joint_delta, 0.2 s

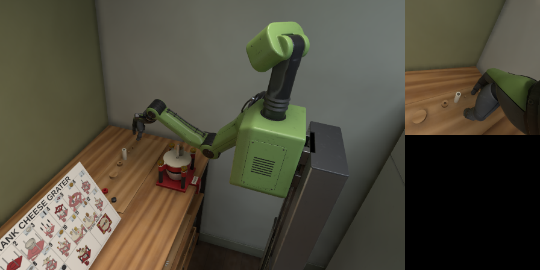R joints 29 17 89 -82 44, 636 -306 1051, 17 16 -97, 73 -69 1, 23, tips 15 21 125, 15 73 126, 7 43 74, -10 40 66. Torso joints 853. Base. Camera 65 718 1849, 20 -81 -56, -95 -29 9

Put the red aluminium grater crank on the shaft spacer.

R538494370604514501t500500500m500500500r500500500 B500500500
